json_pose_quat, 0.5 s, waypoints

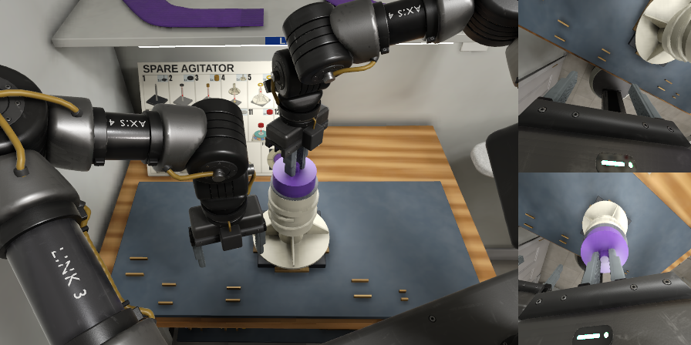R 513 -12 264, 1 0 -100, 41 -91 0, 16. L 417 150 194, 0 0 -100, -9 -100 0, 94. Base. Camera 27 222 814, 65 -22 -73, -34 -94 -2
{"right": {"position": [0.513, -0.012, 0.264], "rotation": [0.000, 0.978, 0.210, 0.005], "gripper": 0.016}, "left": {"position": [0.417, 0.150, 0.194], "rotation": [0.001, -0.999, 0.047, -0.002], "gripper": 0.094}, "base": [0.000, 0.000, 0.000]}

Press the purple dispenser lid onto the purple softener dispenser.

{"right": {"position": [0.514, -0.012, 0.268], "rotation": [0.000, 0.977, 0.211, -0.002], "gripper": 0.008}, "left": {"position": [0.420, 0.150, 0.194], "rotation": [0.001, -0.999, 0.047, 0.000]}}
